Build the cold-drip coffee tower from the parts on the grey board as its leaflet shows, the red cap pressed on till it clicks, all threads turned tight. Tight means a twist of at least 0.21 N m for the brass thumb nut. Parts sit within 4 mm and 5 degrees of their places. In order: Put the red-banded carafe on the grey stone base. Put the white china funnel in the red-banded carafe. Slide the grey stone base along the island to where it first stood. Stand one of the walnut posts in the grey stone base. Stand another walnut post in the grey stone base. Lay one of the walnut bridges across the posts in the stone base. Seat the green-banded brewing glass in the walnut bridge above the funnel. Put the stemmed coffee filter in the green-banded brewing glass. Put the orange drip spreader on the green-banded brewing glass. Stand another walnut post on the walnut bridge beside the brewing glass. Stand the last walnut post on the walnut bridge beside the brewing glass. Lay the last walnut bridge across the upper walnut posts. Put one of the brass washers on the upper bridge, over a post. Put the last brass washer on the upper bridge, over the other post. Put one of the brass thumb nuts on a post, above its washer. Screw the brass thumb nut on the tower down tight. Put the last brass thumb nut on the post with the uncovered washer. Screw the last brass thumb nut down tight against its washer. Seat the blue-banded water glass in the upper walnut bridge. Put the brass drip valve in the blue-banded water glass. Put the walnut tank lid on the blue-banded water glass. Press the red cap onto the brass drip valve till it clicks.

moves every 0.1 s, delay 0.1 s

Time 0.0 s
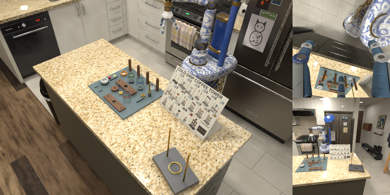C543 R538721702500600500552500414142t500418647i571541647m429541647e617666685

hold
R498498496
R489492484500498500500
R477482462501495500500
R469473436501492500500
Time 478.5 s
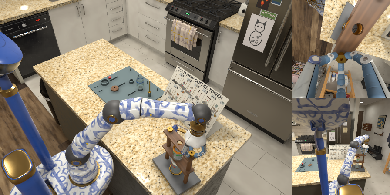C543 R542717397500600500592500539021t500481646i516509646m484509646e462663408

R500500500500558500500
R500500500500558500500
R500500500500558500500
R500500500500557500500
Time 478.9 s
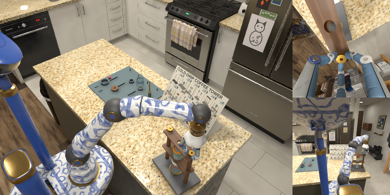C543 R542717397500600500595500467021t500481646i516509646m484509646e463664411

R500500500500558501500
R500500499500558501500
R500500499499558500500
R500500499499558500500
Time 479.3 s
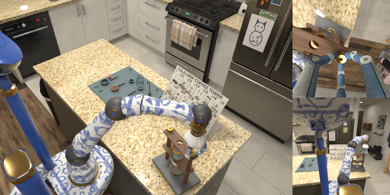C543 R542717397499600500529500404021t500481646i516509646m484509646e464665414

R500500499499558500500
R500500499500558500500
R500500499500558500500
R500500499499558500500i485491492
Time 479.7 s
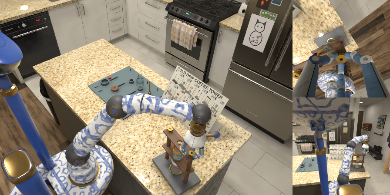C543 R542717397500600500448500414021t500481646i516509646m484509646e464666417

R500500499499558500500
R500500499500558500500
R500500499500554500500
R500499499500534501500
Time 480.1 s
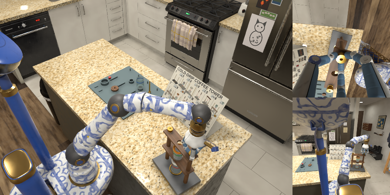C543 R542717397500600500402500481021t500481646i516509646m484509646e465667421

R500499499500513501500
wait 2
Rt500509496i489494494m511493494
Rt500503499i496498498m504498498
Rt500499500i501500500m499500500
Rt500499500i501500500m499501500
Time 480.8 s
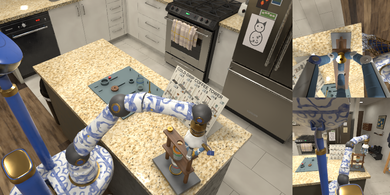C543 R542717397499600500400499502023t500480647i517509646m482510647e466668422

Rt500498500i502501500m499501500
Rt500498500i502501500m499501500
Rt500496500i503502500m498502500
Rt500497500m497502500
Ri502501500m498501500
Ri502501500
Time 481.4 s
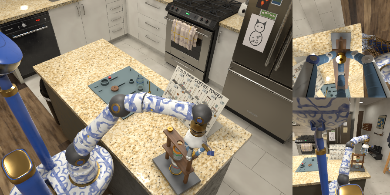C543 R542717397499600500400499501031t500476647i520511647m479512647e466668422

hold
Ri501501500
R499500500500497500500
R499500501500477500500
R499499501500455499500
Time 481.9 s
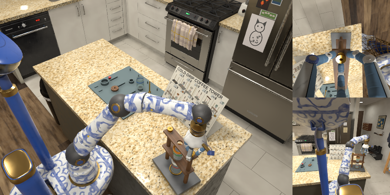C543 R542717397499600500400499496033t500475647i521512647m478512647e466668422

R500499500500445499500
R500499499500443500500
R500500500500442500500
R500500500501442500500
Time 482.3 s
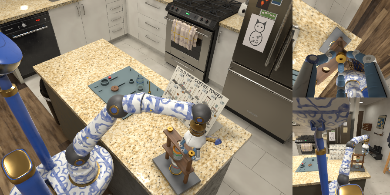C543 R542717397500600500425499434033t500475647i521512647m478512647e465666419

R499499500501442500500
R500500500500442500500
R500500500500442500500
R500499500501443500500
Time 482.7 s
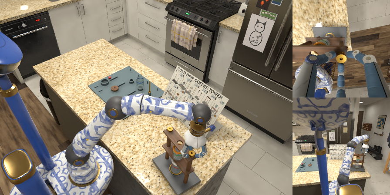C543 R542717397499600499510499401033t500475647i521512647m478512647e464665415

R500499500501443500500
R500500500500442500500
R500500500500442500500
R500500501501442500500
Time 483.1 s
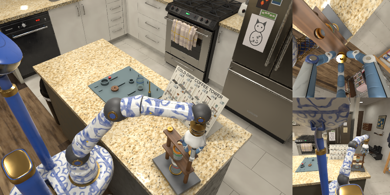C543 R542717397499600499581500441033t500475647i521512647m478512647e463664412

R500500500501442500500
R500500500500442500500
R500499500500443500500
R500499500501442500500
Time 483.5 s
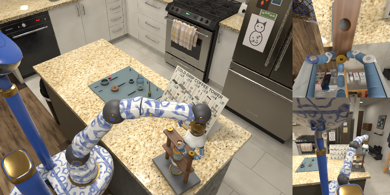C543 R542717397499600499598501521033t500475647i521512647m478512647e462663409

R500500500501442500500
R500500500500442500500
R500500500500443500500
R500500500501443500500
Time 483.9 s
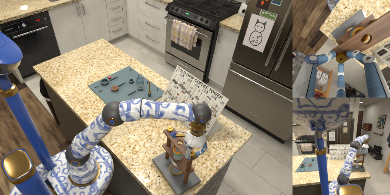C543 R542717397499600500550501587033t500475647i521512647m478512647e462663406

R500500500501442500500
R499500501500442499500e498498498
R499500501500442499500
R500499501500442500500t500504500i498499500m504499500
